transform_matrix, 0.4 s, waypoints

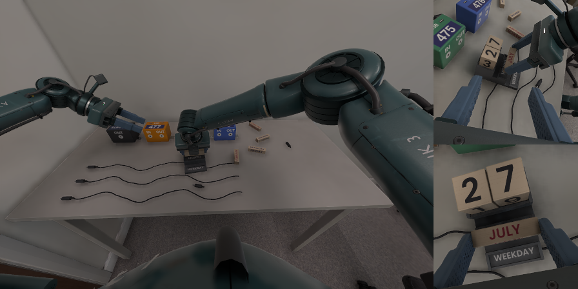R 524 122 79, 43 13 -89, 23 -97 -2, 77. L 507 292 207, 21 -79 -58, -94 -33 12, 57. Base. Camera 113 6 477, 75 5 -66, 7 -100 0
right matrix: 0.871 0.230 0.434 0.524 0.194 -0.973 0.125 0.122 0.451 -0.025 -0.892 0.079; gripper: 0.077
left matrix: 0.287 -0.935 0.207 0.507 -0.515 -0.333 -0.790 0.292 0.808 0.121 -0.577 0.207; gripper: 0.057
base: 0.000 0.000 0.000

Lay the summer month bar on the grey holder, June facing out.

right matrix: 0.864 0.251 0.437 0.525 0.223 -0.968 0.114 0.126 0.452 -0.001 -0.892 0.071; gripper: 0.066
left matrix: 0.278 -0.939 0.203 0.507 -0.520 -0.325 -0.790 0.292 0.807 0.115 -0.579 0.207
